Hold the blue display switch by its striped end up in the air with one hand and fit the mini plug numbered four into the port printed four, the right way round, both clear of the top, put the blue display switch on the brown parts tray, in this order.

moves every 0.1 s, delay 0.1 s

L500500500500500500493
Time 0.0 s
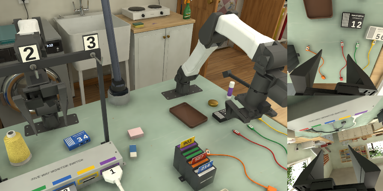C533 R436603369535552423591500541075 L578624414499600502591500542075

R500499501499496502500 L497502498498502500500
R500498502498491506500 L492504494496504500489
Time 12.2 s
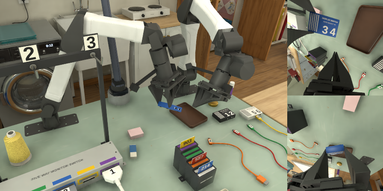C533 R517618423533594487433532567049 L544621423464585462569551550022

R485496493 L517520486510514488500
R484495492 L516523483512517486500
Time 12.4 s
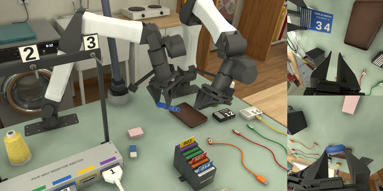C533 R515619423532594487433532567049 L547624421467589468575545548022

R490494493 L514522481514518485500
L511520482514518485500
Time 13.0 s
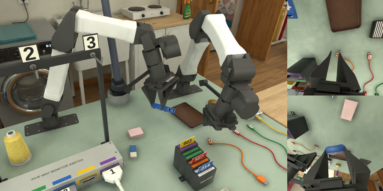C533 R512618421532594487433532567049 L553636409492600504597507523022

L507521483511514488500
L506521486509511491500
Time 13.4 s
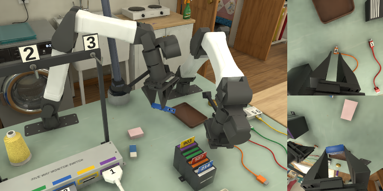C533 R512618421532594487433532567049 L555643405503599514599496511022

L501513502
L500510502
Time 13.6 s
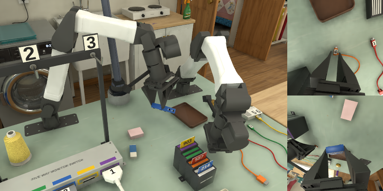C533 R512618421532594487433532567049 L556645405503599515599495512022

L500508502
hold
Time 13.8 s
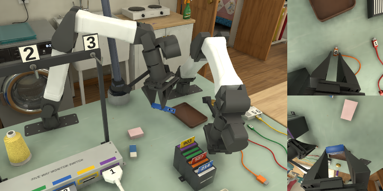C533 R512618421532594487433532567049 L556646405503599515599495511022

hold
hold
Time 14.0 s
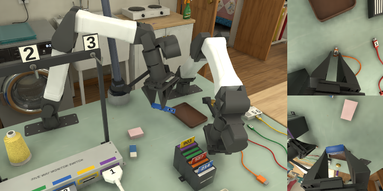C533 R512618421532594487433532567049 L556646405503599515599495511022

L503503503
L504503504500500500500
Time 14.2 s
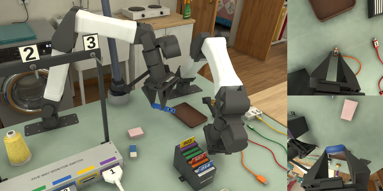C533 R512618421532594487433532567049 L556646405503599515599495511022

L503507505
L503510506501499500500
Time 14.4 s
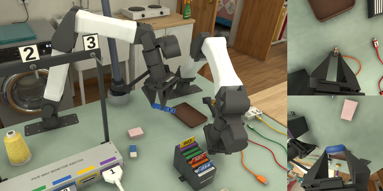C533 R512618421532594487433532567049 L556646405503599514599496511022

L503511506
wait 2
L503504506
L503500506
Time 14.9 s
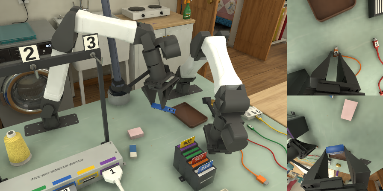C533 R512618421532594487433532567049 L556647405503599513599496511022

L503499506
L504500506
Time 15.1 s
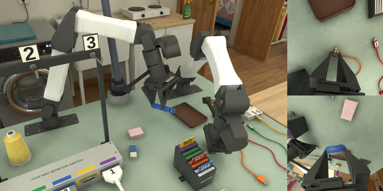C533 R512618421532594487433532567049 L556646406503599514599496511022

L503503504
L502505502
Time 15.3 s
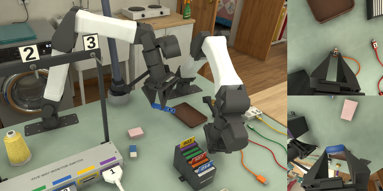C533 R512618421532594487433532567049 L557647407502599516599496512022

L501506500
L501506500
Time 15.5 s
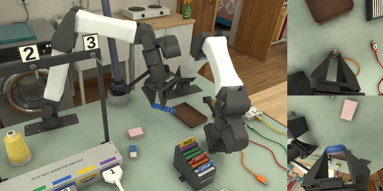C533 R512618421532594487433532567049 L557648407502599516599496512022

hold
L501504500
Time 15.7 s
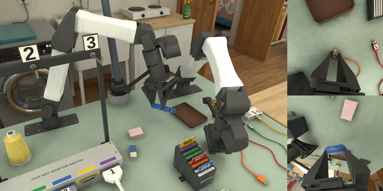C533 R512618421532594487433532567049 L557648407502599516599496512022

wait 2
L501505497
L501505494499500499497
L503505493
L502505494499500500481
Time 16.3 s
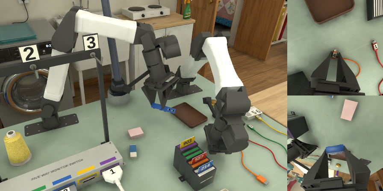C533 R512618421532594487433532567049 L557648407503599515599495512019

L500505495
hold
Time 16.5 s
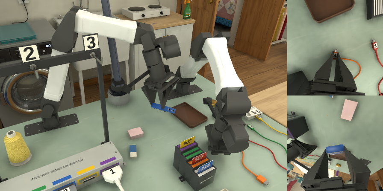C533 R512618421532594487433532567049 L557648406503599516599495512010

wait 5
L500505496499500500510
L500505496499500500507
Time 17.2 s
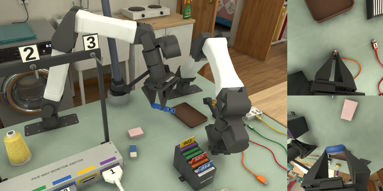C533 R512618421532594487433532567049 L557648406503599516599495511010

hold
hold
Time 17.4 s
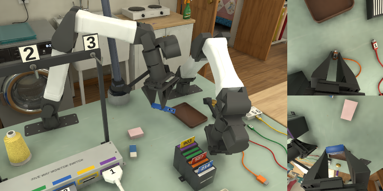C533 R512618421532594487433532567049 L557648406503599516599495512017

L501503496
L501500497500500500500
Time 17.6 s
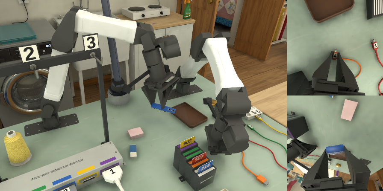C533 R512618421532594487433532567049 L557648406503599516599495512017

L500499497
hold
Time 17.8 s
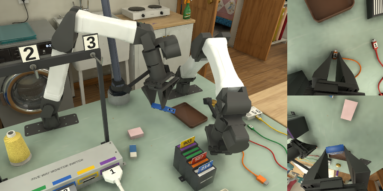C533 R512618421532594487433532567049 L557647406503599515599495512017

L501501499501500500483
hold
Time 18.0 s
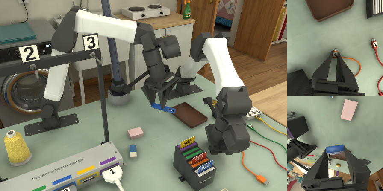C533 R512618421532594487433532567049 L557647406503599516599495512010

hold
hold
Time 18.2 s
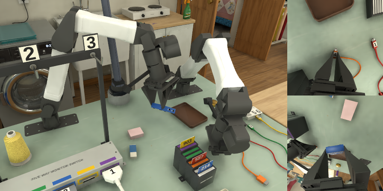C533 R512618421532594487433532567049 L557647406503599516599495512010

L500501500500500500500
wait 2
L501499500
L500497500
L500493501499500501500
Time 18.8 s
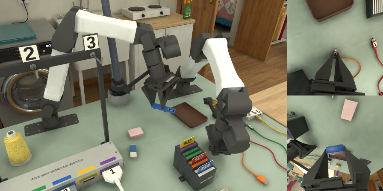C533 R512618421532594487433532567049 L557647406503599516599495511010

L500488502498498502500
L496481505494495504500
